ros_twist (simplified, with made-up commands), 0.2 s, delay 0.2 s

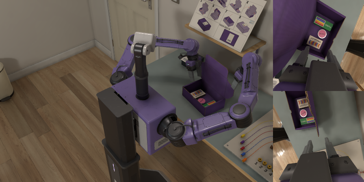R 584 -158 1012, 3 27 -96, 99 -12 0, 44. L 528 108 936, -1 -29 -96, -99 -14 5, 62. Base. Camera -569 -929 2125, 40 64 -65, 82 -57 -6

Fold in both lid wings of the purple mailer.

right_twist: {linear: {x: 0.000, y: 0.000, z: 0.000}, angular: {x: 0.00, y: 0.00, z: 0.00}}
right_gripper: {position: 0.044}
left_twist: {linear: {x: 0.115, y: 0.165, z: 0.116}, angular: {x: 0.06, y: -0.13, z: -0.16}}
left_gripper: {position: 0.062}
cmd_vel: {linear: {x: 0.000, y: 0.000}, angular: {z: 0.00}}
